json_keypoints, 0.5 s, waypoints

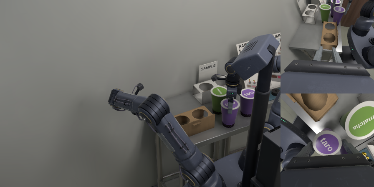R 323 -194 130, 0 0 -100, 74 -68 0, 103. L 439 173 177, -8 -78 -62, -100 10 0, 32. Base. Camera -767 860 1283, 72 -37 -58, -50 -87 -6
{"right": {"points": [323.2, -193.7, 250.4, 277.5, -152.2, 130.5, 368.0, -235.5, 130.3]}, "left": {"points": [448.1, 267.4, 251.4, 413.1, 175.9, 177.4, 464.5, 170.8, 177.4]}, "base": [0.0, 0.0, 0.000]}

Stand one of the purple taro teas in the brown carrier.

{"right": {"points": [322.3, -193.8, 249.2, 282.1, -156.3, 129.0, 363.7, -231.5, 129.5]}, "left": {"points": [448.0, 267.3, 251.4, 413.1, 175.9, 177.3, 464.5, 170.8, 177.4]}, "base": [-0.1, 0.0, 0.000]}
